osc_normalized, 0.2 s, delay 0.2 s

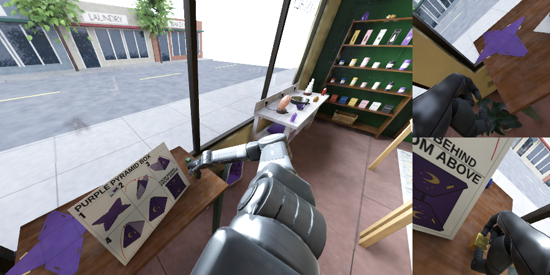R 416 -495 29, 0 0 -100, 98 -18 0, 13, tips 17 26 107, 17 65 109, 7 43 65, -10 41 58, -21 40 53. L 420 300 118, 0 0 -100, -98 19 1, 9, tips 17 -29 106, 18 -63 107, 6 -43 74, -10 -40 66, -21 -39 60. Base. Head -56 35. Camera 41 -74 700, 46 -68 -57, -82 -57 0

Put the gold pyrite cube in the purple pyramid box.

[-0.088, 0.097, 0.234, 0.000, -0.007, 0.200, 1.00, 0.000, 0.000, 0.000, 0.000, 0.000, 0.000, 0.000, 0.006, -0.003, -0.006, 0.005, -0.003, 0.000, 0.000, 0.000, 0.000, 0.000, 0.000, 0.000, 0.000, 0.000, 0.82, 0.000, 0.000, 0.000, 0.000, 0.000, 0.000, 0.000, 0.000, 0.000, 0.000, 0.000, 0.000, 0.000, 0.000, 0.000, 0.000, 0.000, 0.000, 0.000, 0.000]
